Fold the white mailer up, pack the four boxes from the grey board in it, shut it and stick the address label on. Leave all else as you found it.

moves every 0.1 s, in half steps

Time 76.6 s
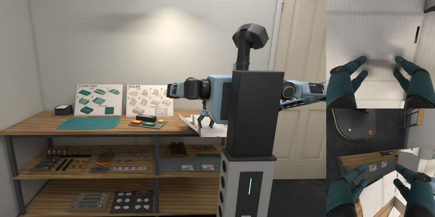C514 R656615582435576498424435497060t519462631i519539631m481538631r481462631e727539525 L583617614500600500400500497060t519538632i519462631m481462631r481538631e520546575

R494546539 Lt500496500
R491514572
R490476567
R489446538499500496500 Li500498501m500498500
R484420512501500484500
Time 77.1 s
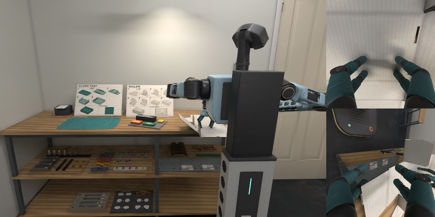C514 R654616592435576497424435497060t519462631i519539631m481538631r481462631e724552529 L583617614500600500400500497060t519538631i519462631m481462631r481538631e520546575

R477408502502500476500 Lt500496500
R481430502502500479500r500501500
hold
Lr500502500
hold
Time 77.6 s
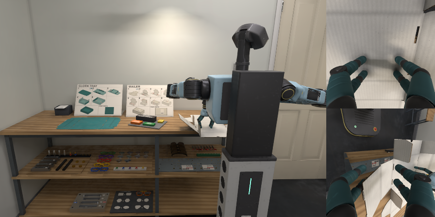C514 R652604592445584498417445497060t519462631i519539631m481538631r481461631e724548530 L583618614500600500400500497060t519538631i519462631m481462631r481538631e520546575

Lm500499501
R494494502499500498500
R471460502499500488500
R443424500499500478500r500502500e480528550
R416408501500500470500
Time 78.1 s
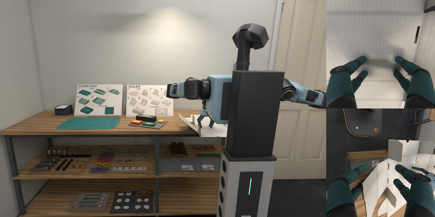C514 R648597592450586498414450497060t519462631i519539631m481538631r481461631e723550534 L583618614501600500400501497060t519538631i519462631m481462631r481538631e519546575

R398416501502500466500
R386432501502500466500 Li500498500r500502501
R376450501500500467500
R367470499500500467500e370510640
R372482499500500470500e375472623
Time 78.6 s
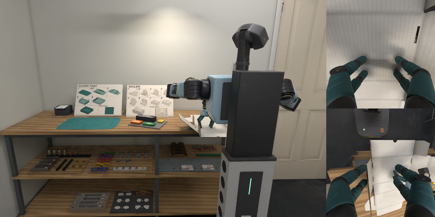C514 R620583591476597499403476497060t519462631i519539631m481538631r481461631e701560563 L583618614500600500400500497060t519538631i519462631m481462631r481538631e520546575

R413472500502500479500r500503500e424440585
R466454501e476426545
R514444502500500497500e514422515 Lm500499500
R537448502499500496500e532434499
R532466503
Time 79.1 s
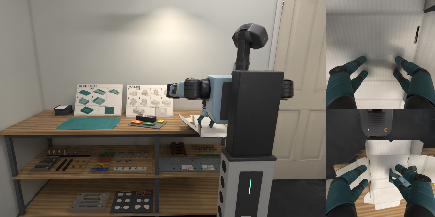C514 R616574591485599500401485497060t519462631i519539631m481538631r481463631e694545574 L583618614500600500400500497060t519538631i519462631m481462631r481538631e520546575

Rr500499500 Li500499501
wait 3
Rr500499500
hold
Lm500500501
hold
Lt500497501
Li500499501
R500502503
hold
R497506500502492496500t500488501i500511500m500512500r500488500 Lt500497500
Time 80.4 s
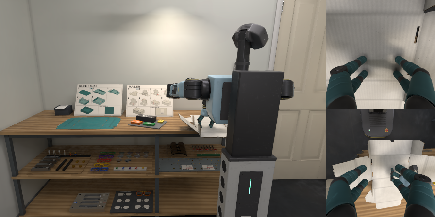C514 R618572591485599500401485497060t519462631i519539631m481538631r481462631e695543573 L583617614500600500400500497060t519538631i519462631m481462631r481538631e520546575

R495512496507478492500t500476501i500523500m500524500r500476500
R492520493510468490500t500474500i500526500m500527500r500473500
R493522490512462489500t500482499e490484507
R492524489513462488500i500510499m500510499e493478508
R492524489513460488500
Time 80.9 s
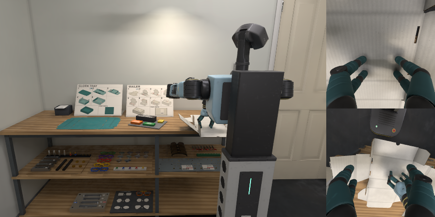C514 R617576589492600505404494473112t518434631i519565632m481565632r481435631e693542575 L583617614500600500400500497060t519538631i519462631m481462631r481538631e520546575

R493524490513460488500
R493524490513460488500
R493524490513462488500 Lm500499500
R492524489513462488500 Lr500502500
R490522490513462488500
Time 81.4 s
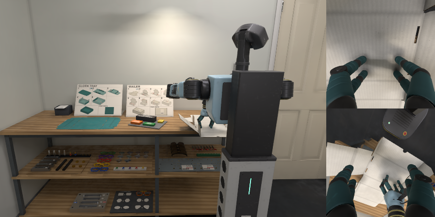C514 R615581586499599514416507445112t518434631i519566631m481566631r481434631e691542576 L583617614500600500400500497060t519538631i519462631m481462631r481538631e520546575

R492522489512460486500
R493524490510462487500
R493524490512462489500
R493524490512462489500
R492524489513460488500
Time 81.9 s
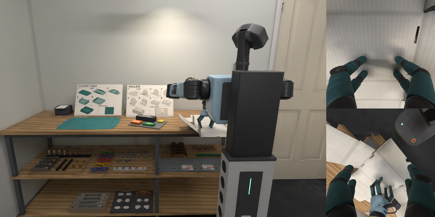C514 R614586584502597523435519426112t518434631i519566631m481566631r481434631e688542578 L583618614500600500400500497060t519538631i519462631m481462631r481538631e520546575

R493524488513460488500 Li500499500
R493524488513460488500
R494526489513462488500 Lm500501500
R493526490513462488500 Lm500501500r500503501
R493528490513462488500
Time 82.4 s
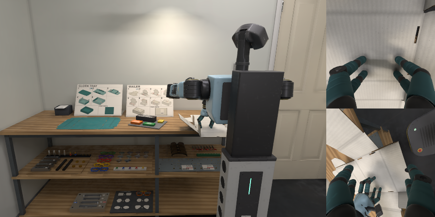C514 R612591581503594535463533413112t518434631i519566631m481566631r481434631e685542579 L583618614500600500400500497060t519538631i519462631m481462631r481538631e520546575

R493530488513462488500 Lt499497501
R493534488513462488500 Lm500500501
R493540488515462486500 Li500499501
R494556489519468488500
R496578488524476492500
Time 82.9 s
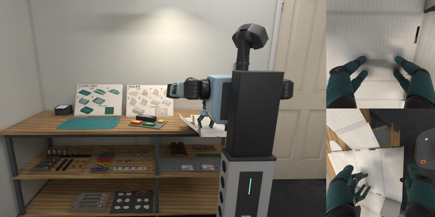C514 R611600579500588548496548412112t518434631i519566631m481566631r481434631e682544580 L583618614500600500400500497060t519538631i519462631m481462631r481538631e520546575

R497590492524484495500
R498584501519492498500
R498560521512498499500
R499530546506500501500
R500498553500500500500
